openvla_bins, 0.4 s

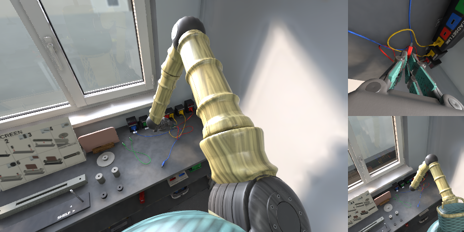R -9 77 1035, 46 18 87, -12 -96 26, 8. Camera 845, 0 -75 -66

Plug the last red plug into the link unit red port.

118 114 159 186 165 153 0
